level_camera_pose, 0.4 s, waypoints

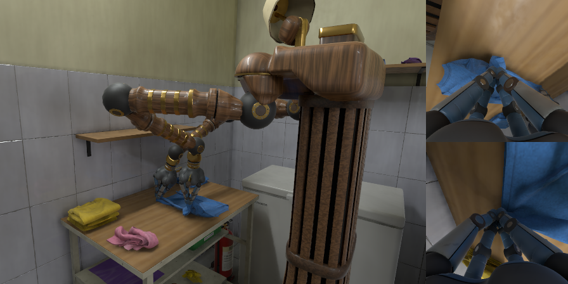R -292 547 1348, -36 91 19, 11 24 -96, 2, tips 0 -9 182, 12 -1 184, -1 12 185, -10 1 184. L -106 492 1158, -12 98 17, -75 2 -66, 2, tips 0 9 183, 11 0 184, -1 -13 184, -9 -2 183. Base. Camera 592, 0 17 98, 100 -3 0
R427637587464591519511524404002t500500500i500500500m500500500r500500500 L474623539488598517425502434002t500500500i500500500m500500500r500500500 B500500500

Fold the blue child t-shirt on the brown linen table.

R427638587463591518511524403000t500510495i485501493m501483492r515499493 L474627540486598515421498439000t500484492i479500489m501521489r521502489
